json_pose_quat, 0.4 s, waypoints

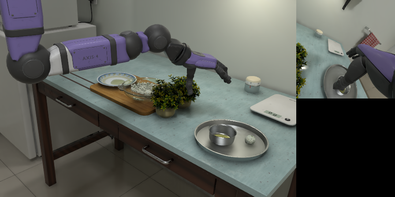R -198 -458 923, -14 -31 -94, -53 -78 34, 93, tips 15 -10 122, 21 104 119, 4 105 123, -13 106 120, -28 101 98. Base. Camera -655 322 1272, 61 -68 -42, -73 -68 3
{"arm": {"position": [-0.198, -0.458, 0.923], "rotation": [0.171, 0.943, -0.283, -0.023], "gripper": 0.093, "thumb": [0.015, -0.010, 0.122], "index": [0.021, 0.104, 0.119], "middle": [0.004, 0.105, 0.123], "ring": [-0.013, 0.106, 0.120], "little": [-0.028, 0.101, 0.098]}, "base": [0.000, 0.000, 0.000]}

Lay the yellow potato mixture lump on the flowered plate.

{"arm": {"position": [-0.199, -0.457, 0.922], "rotation": [0.171, 0.943, -0.284, -0.022], "index": [0.022, 0.105, 0.119], "middle": [0.003, 0.105, 0.123], "ring": [-0.012, 0.106, 0.120], "little": [-0.029, 0.102, 0.098]}, "base": [0.013, 0.000, 0.000]}
